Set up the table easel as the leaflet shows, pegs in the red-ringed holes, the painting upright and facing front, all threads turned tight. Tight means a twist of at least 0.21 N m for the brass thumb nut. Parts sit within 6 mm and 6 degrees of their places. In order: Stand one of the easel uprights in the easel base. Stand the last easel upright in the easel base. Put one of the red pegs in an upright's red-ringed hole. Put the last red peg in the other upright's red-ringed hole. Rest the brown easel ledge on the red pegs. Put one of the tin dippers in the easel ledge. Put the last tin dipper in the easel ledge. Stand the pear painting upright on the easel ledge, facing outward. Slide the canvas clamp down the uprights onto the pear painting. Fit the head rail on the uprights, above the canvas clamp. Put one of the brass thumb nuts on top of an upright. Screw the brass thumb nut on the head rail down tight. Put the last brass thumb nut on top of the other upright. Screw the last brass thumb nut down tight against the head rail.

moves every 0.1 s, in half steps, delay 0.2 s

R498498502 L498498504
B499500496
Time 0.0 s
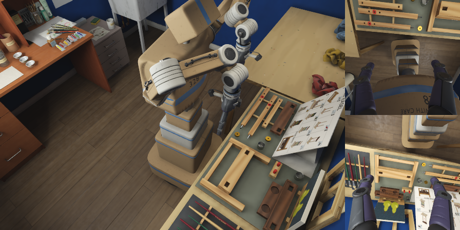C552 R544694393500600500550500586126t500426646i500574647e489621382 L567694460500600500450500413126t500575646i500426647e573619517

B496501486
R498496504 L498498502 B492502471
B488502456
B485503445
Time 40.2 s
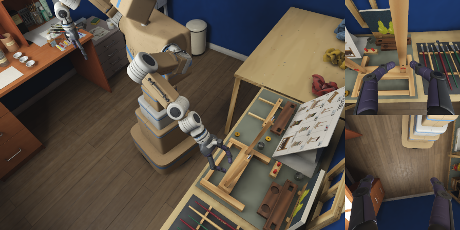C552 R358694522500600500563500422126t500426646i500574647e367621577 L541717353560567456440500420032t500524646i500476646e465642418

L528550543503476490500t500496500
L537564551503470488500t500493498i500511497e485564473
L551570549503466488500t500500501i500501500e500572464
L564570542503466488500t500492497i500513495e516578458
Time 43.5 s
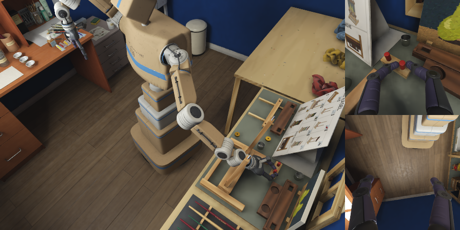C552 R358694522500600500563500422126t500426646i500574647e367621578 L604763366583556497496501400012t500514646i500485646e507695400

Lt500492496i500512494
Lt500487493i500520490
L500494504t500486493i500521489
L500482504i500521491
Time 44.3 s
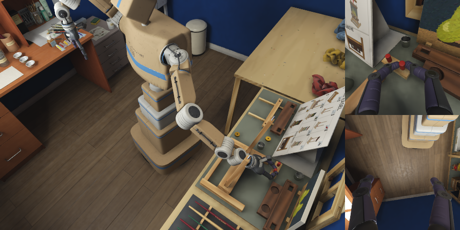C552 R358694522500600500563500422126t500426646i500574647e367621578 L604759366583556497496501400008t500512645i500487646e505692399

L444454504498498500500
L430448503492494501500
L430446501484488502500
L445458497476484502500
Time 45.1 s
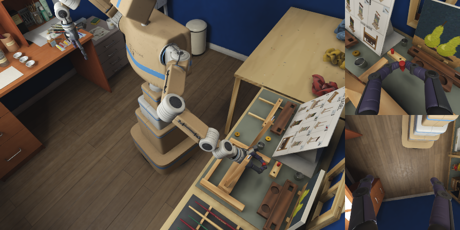C552 R358694522500600500563500422126t500426646i500574647e367621577 L585743365582558496508481402008t500512645i500487646e487675399

L464480518468476501500
L463482530470474499500
L464486540472472499500
L463490552472470497500
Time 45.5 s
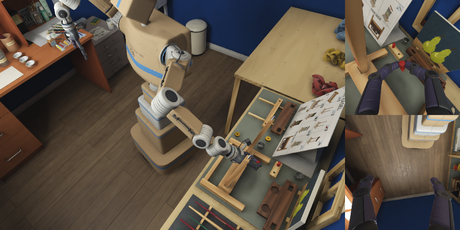C552 R358694522500600500563500422126t500426646i500574647e367621578 L578740367581558496525460412008t500512645i500487646e481668401

L462492560474470497500
L464492564475470494500e471478515
L464494566473468495500e473480515
L470498559473468495500
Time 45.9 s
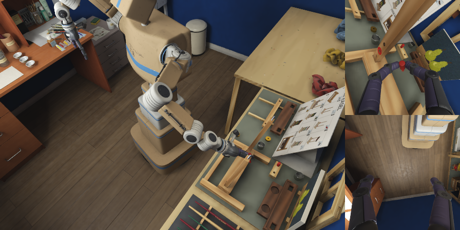C552 R358694522500600500563500422126t500426646i500574647e367621577 L570738377583556501540443428008t500512645i500487646e474663404

L473498555474468497500
L479500548474470497500
L482500542474470497500
L485502534472470497500
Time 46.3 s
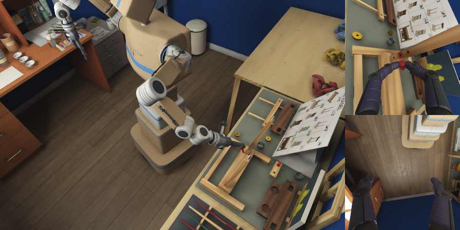C552 R358694522500600500563500422126t500426646i500574647e367621577 L564738389583554509551430451008t500512645i500487646e470660406

L489502527472472497500
L496504520472472497500
L498504516470472497500
L499506512470474497500
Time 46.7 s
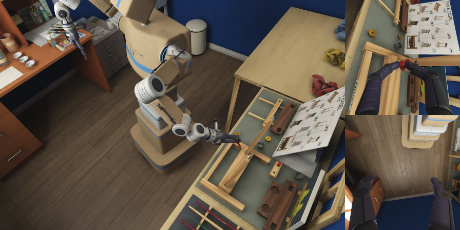C552 R358694522500600500563500422126t500426646i500574647e367621577 L561739395582555515557421477008t500512645i500487646e470658407

L501504512470474497500
L501504512470474497500
L501506512470474497500e522490496
L499506512470474497500
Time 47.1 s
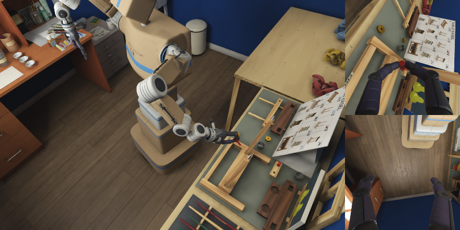C552 R358694522500600500563500422126t500426646i500574647e367621577 L561740397581556518556418506008t500512645i500487646e473657406

L503504510470474499500
L510504503474476499500
L522506496476478498500
L527506487484486498500
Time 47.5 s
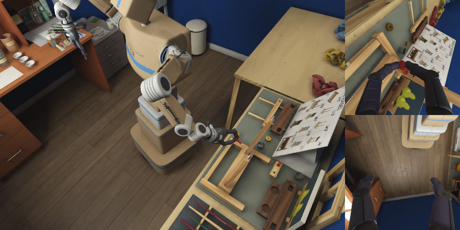C552 R358694522500600500563500422126t500426646i500574647e367621577 L561742399578559521551421534008t500512645i500487646e478655405

L525504485
L515500492
hold
L500496502
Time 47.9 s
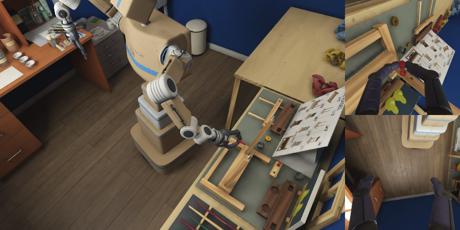C552 R359694521500600500563500422126t500426646i500574647e367621577 L566744396577560522547424545008t500512645i500487646e483657403

hold
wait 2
L508498497500504500500
L514498495500506502500
L516500494
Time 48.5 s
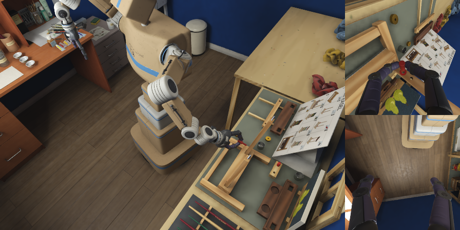C552 R358694522500600500563500422126t500426646i500574647e367621577 L566744396577560522547424545008t500512645i500487646e483657403

L514500495
L512498495
L510498495
L506498497
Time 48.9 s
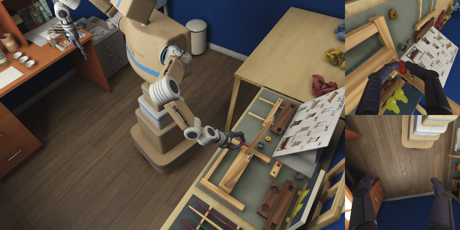C552 R358694522500600500563500422126t500426646i500574647e367621577 L569745394577561520549424543008t500512645i500487646e485658402

hold
hold
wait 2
L508498497
L513498493
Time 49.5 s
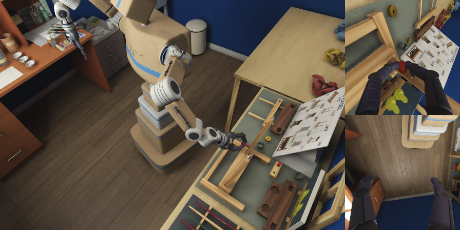C552 R358694522500600500563500422126t500426646i500574647e367621577 L570745393577561520549424543008t500512645i500487646e485659402

L517498490500500502500
L515498492
hold
hold
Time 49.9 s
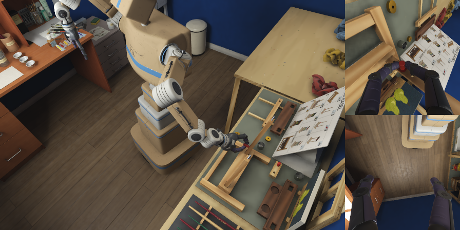C552 R358694522500600500563500422126t500426646i500574647e367621577 L573745391576561520549425543008t500512645i500487646e488660401

hold
Lt500487495i500521490
hold
hold
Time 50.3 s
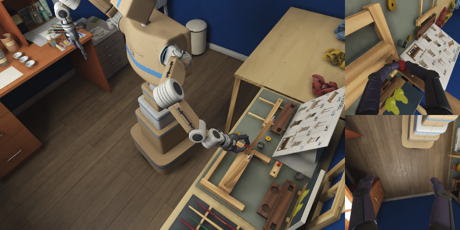C552 R358694522500600500563500422126t500426646i500574647e367621578 L573745391576561520549425543008t500512645i500487646e488660401

Lt500493497i500511495
L502498502502500500500t500500499i500501500
Lt500502500i500498500
L498496502500500500500t500504500i500496500
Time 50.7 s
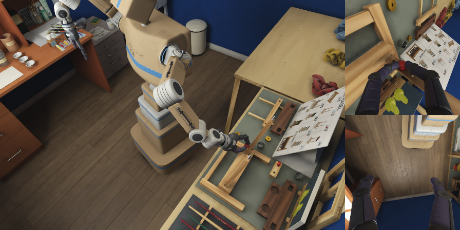C552 R358694522500600500563500422126t500426646i500574647e367621577 L573745391576561520549424543009t500513646i500487646e488660401

L486484499t500504500i500496500
L471472495
L459460492t500503500i500498500
L453448493i500498500
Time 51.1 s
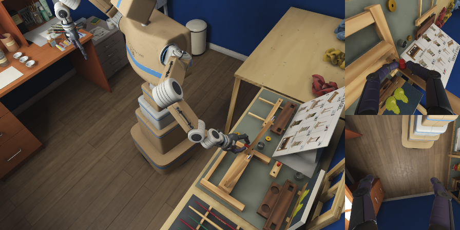C552 R359694522500600500563500422126t500426646i500574647e367621577 L570743390576561520549424543018t500517646i500483646e485658402

L460428502
L469408513t500501500e472430541
L478398518
L480396520
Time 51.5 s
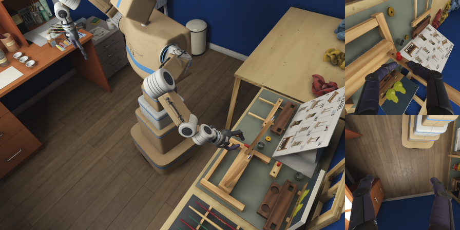C552 R358694521500600500563500422126t500426646i500574647e367621577 L563732390576561520550424543021t500519646i500481646e480651406

L480396520
L478394518
L478396518
L480396520
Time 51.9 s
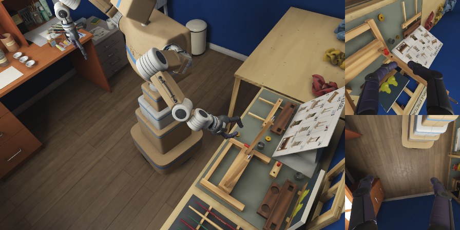C552 R358694522500600500563500422126t500426646i500574647e367621577 L558708393576562520550425543022t500519646i500481646e473634420

L480402520e477468553
L481412516
L487432513
L493452509
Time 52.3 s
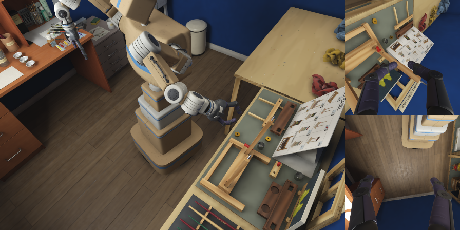C552 R358694522500600500563500422126t500426646i500574647e367621577 L553689397576562520550425543022t500520646i500481646e468626431

L496474504
hold
hold
hold
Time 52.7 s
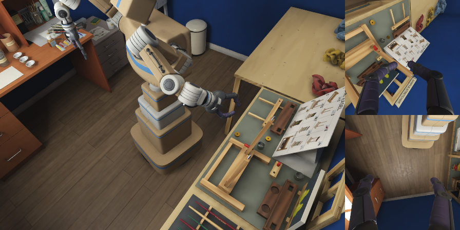C552 R358694522500600500563500422126t500426646i500574647e367621577 L552683397576561520550424543022t500520646i500481646e466626434

L502498504
hold
B497505497
B491514492
B484524487
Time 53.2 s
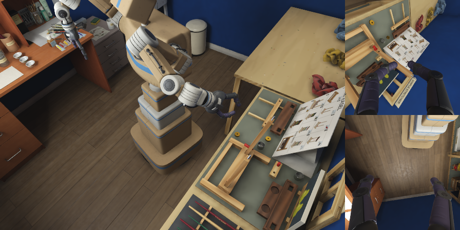C552 R358694522500600500563500422126t500426646i500574647e367621577 L552683397576561520549424543022t500520646i500481646e466626434

B478533483
B474540480
B470545477
B470546476
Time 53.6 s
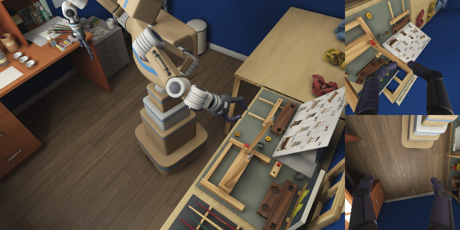C552 R373694522500600500559500419126t500426646i500574647e385621577 L560682389577561517551424541022t500520646i500481646e477626429

B470546476
B472543478
B475537481
B481529485
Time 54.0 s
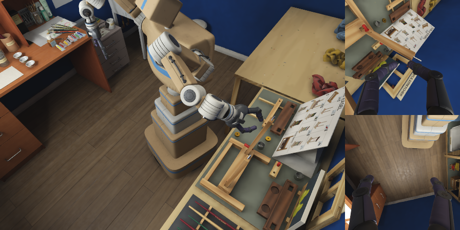C552 R391694521500600500554500416126t500426646i500574647e403621575 L570683377578561512554424537022t500520646i500481646e487626423

B487520490
hold
hold
hold
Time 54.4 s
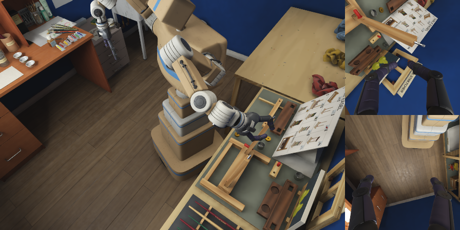C552 R403694519500600500551500414126t500426646i500574647e419621573 L577683368578561509555424535022t500520646i500481646e496626418

hold
hold
L510500495505500512500
L509500491508500521500t500497499i500505499
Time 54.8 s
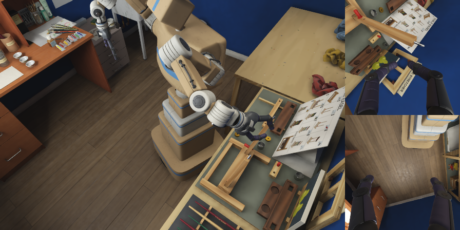C552 R403694519500600500551500414126t500426646i500574647e420621573 L576683369579561509555424535022t500520646i500481646e497626417

L511500485511500531500t500501500i500500501
L512502483514500535500t500500501
L516504480516500537500i500498501
L520506480516500537500
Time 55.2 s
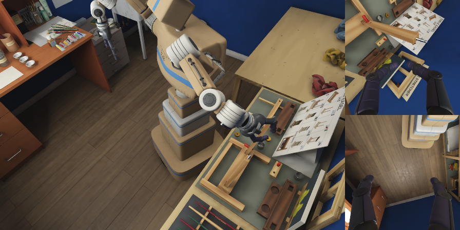C552 R403694519500600500551500414126t500426646i500574647e420621573 L578683366568572514567432531020t500519645i500483646e503623414

L528516477518502536500
L538530476519504534500
L552548473521508532500
L565562471521512528500
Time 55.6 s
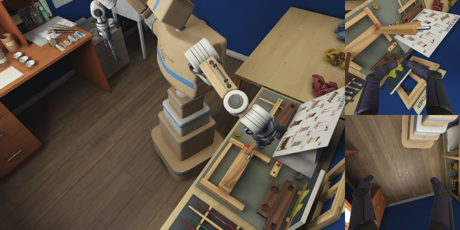C552 R403694519500600500551500414126t500426646i500574647e420621573 L583688361544586525584450521021t500519646i500481647e523624403

L574574473520516524500
R500498504 L574580477520518520500
L567588485522520518500
L560594492524524518500
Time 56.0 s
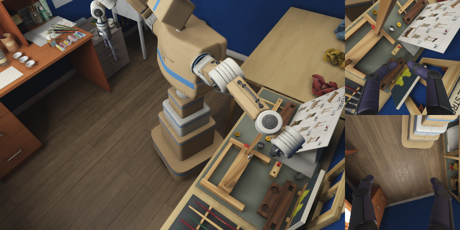C552 R403694519500600500551500414126t500426646i500574647e420621573 L596703355531588535593465506021t500519646i500481647e542637390

L544594502524526516500
L531594513524526516500
L518592522523526514500
L509590529525526514500
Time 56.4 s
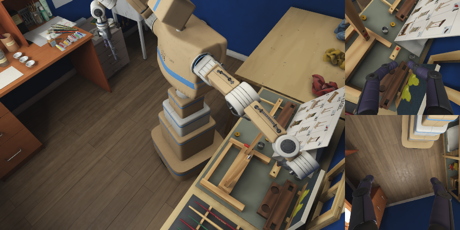C552 R403694519500600500551500414126t500426646i500574647e420621573 L606723355527584546596478484021t500519646i500481647e553656382

L503590532525526514500
L501590534526526516500
L503584534521524514500
L505574534517518510500
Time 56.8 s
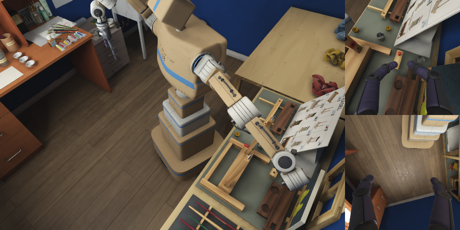C552 R403694519500600500551500414126t500426646i500574647e420621573 L607740360529578555593490466021t500519646i500481647e555666380

L509554531509512507500
L509532525
L503512514
hold
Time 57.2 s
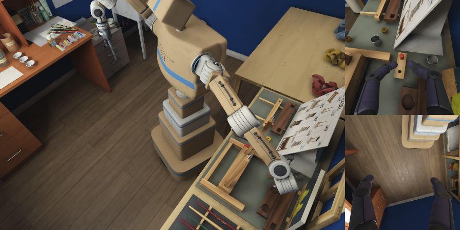C552 R403694519500600500551500414126t500426646i500574647e420621573 L609754366530574560589501454021t500519646i500481647e556678379

hold
L500496502500500500500
hold
hold
hold
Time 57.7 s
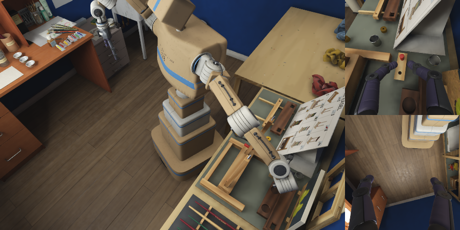C552 R403694519500600500551500414126t500426646i500574647e420621573 L609755367530574560589501454021t500519646i500481647e556678379

hold
L502494504
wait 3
L504510518
L509522529
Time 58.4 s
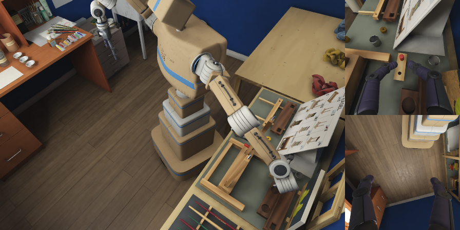C552 R403694519500600500551500414126t500426646i500574647e420621573 L609755367530574560589501454021t500519646i500481647e556678379

L511526531
L511522527
L510520521
L508516519t500494500i500506500
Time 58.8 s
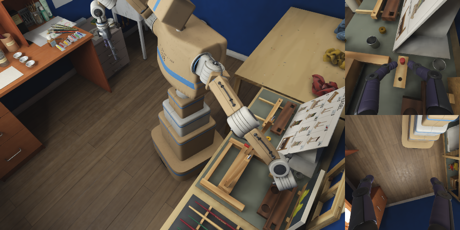C552 R403694519500600500551500414126t500426646i500574647e420621573 L611759371530574560589501454021t500519646i500481647e556678379

L505508512
Lt500494500
Lt500494500i500506500
Lt500496498i500505498
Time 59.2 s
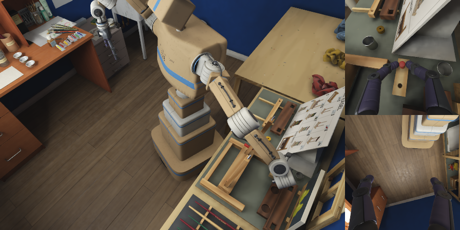C552 R403694519500600500551500414126t500426646i500574647e420621573 L612763374530574560589501454012t500514647i500486647e556680379

Lt500491496i500514494
Lt500486493i500521489
Lt500485493i500523489
Lt500484493i500523489
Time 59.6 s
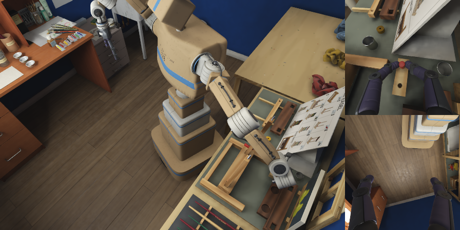C552 R403694519500600500551500414126t500426646i500574647e420621573 L612763374530574560589501454009t500512646i500487647e556680379

L500494504
L500482504t500485493
L500470504
L500462500
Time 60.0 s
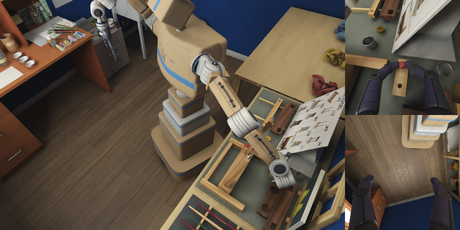C552 R403694519500600500551500414126t500426646i500574647e420621573 L612762374530574560589501454008t500512646i500488646e556679379

L498458498498500498500
L489448489496498498500
L480434482494498497500
L474412484489498493500
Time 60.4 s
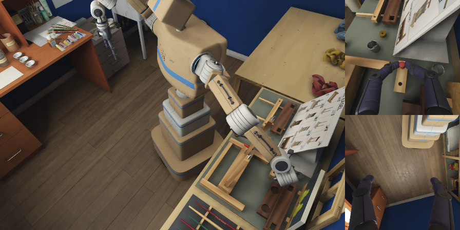C552 R403694519500600500551500414126t500426646i500574647e420621573 L611754373531575559589499455008t500512646i500488646e554672378

L473394491483498490500
L472386497479496488500
L470382497477496488500
L470386497477494486500
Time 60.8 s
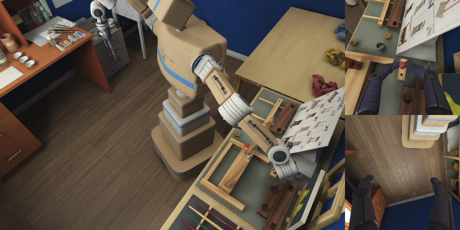C552 R403694519500600500551500414126t500426646i500574647e420621573 L606737369534578552589490456008t500512646i500488646e546660379

L466390497479494486500
L453396495478494484500
L439402492476492482500
L423422490476490478500
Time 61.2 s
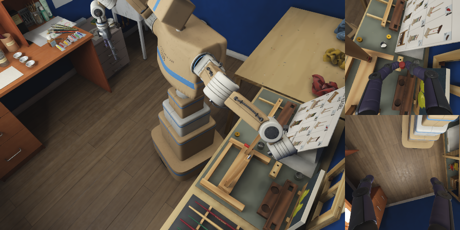C552 R403694519500600500551500414126t500426646i500574647e420621573 L598712368541583538589473463008t500512646i500488646e529638389

L408440487478490476500
L396462486480488476500
L390482485480486476500
L390500485479486474500
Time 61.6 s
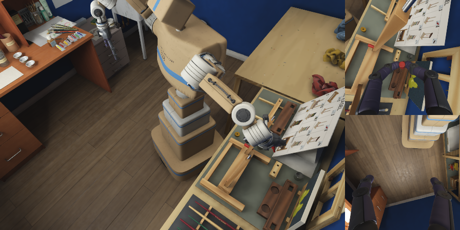C552 R403694519500600500551500414126t500426646i500574647e420621573 L580699364553581527585453476008t500512646i500488646e510631400

L390516487479488472500
L399532492481490470500
L405548495479492470500
L419564498479494470500
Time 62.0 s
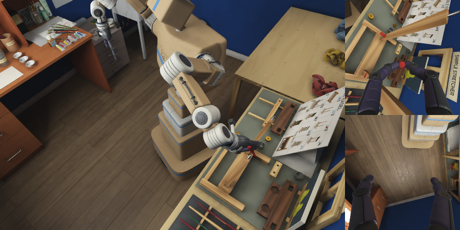C552 R403694519500600500551500414126t500426646i500574647e420621573 L560701361565573521576436489008t500512646i500488646e497634406

L430578499479494468500
L438592500481496468500
L446600503481498468500
L450602505481500468500
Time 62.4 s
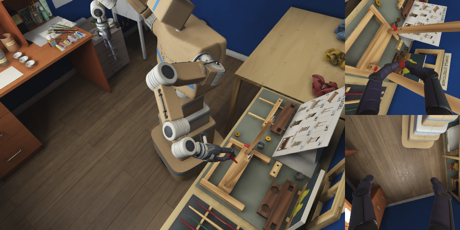C552 R403694519500600500551500414126t500426646i500574647e420621573 L542718360581556514556417504008t500512646i500488646e480652409

L454600505481500468500
L470590497483500474500
L489576491486498479500
L509548485491498487500
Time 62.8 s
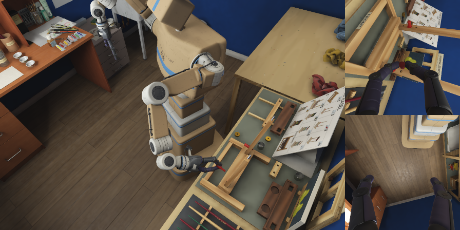C552 R403694519500600500551500414126t500426646i500574647e420621574 L533738360592538508536408516008t500512646i500488646e473675409

L519518484
L515502488
L506496497
hold
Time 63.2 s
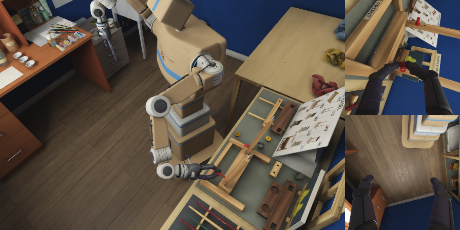C552 R403694519500600500551500414126t500426646i500574647e420621574 L535745357594532508530407520008t500512646i500488646e475684407

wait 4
L502498502
L502498500
hold
hold
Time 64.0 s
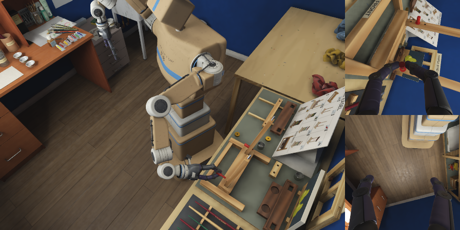C552 R403694519500600500551500414126t500426646i500574647e420621573 L535745357594533508531407520008t500512646i500488646e475684406

hold
L510498499500502502500
L516498494502502504500
L517498492
L513498493
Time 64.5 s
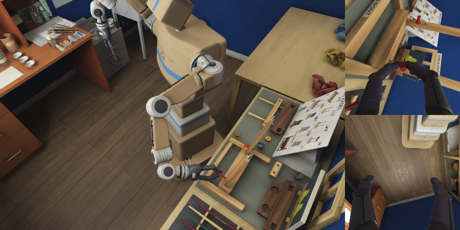C552 R403694519500600500551500414126t500426646i500574647e420621573 L536745356594533507531407519008t500512646i500488646e475684406

L512500495
L510500495
L508498497
hold
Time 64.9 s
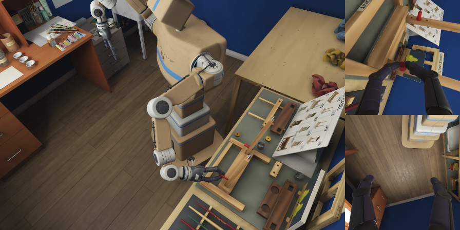C552 R403694519500600500551500414126t500426646i500574647e420621573 L539745354594534508532407518008t500512646i500488646e477684404

hold
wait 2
L508498499
L514498495
L515498492500500502500
